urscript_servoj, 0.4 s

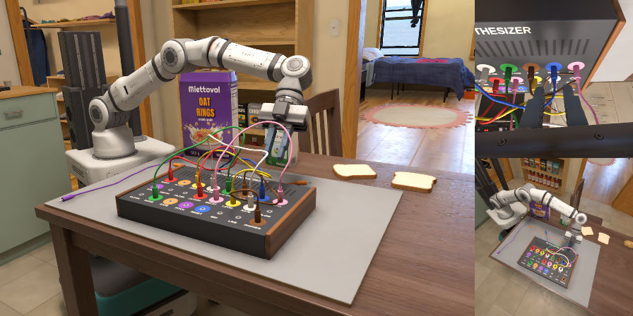R joints -18 56 46 -43 78 93, 805 83 142, 25 -62 -74, 92 40 -2, 22. Torso joints 341. Base. Camera 1381 -498 392, -74 61 -30, 64 77 -3
servoj([-0.3110, 0.9832, 0.8064, -0.7520, 1.3573, 1.6275])
rq_move(203)
set_torso([0.341])
set_base([0.000, 0.000, 0.0000])

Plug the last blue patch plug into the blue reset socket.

servoj([-0.3125, 0.8391, 0.8595, -0.3904, 1.4490, 1.3585])
